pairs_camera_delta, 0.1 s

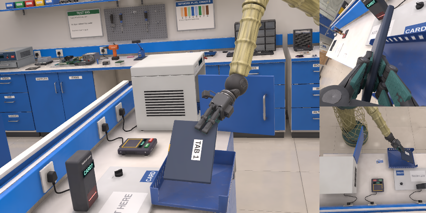R 155 81 1392, -59 70 -40, 17 59 79, 12. Camera 690, -9 -95 -28

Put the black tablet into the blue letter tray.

position x=+0 y=+5 z=+3 rotation rx=-1.2 ry=-0.1 rz=+0.7 grip=-11
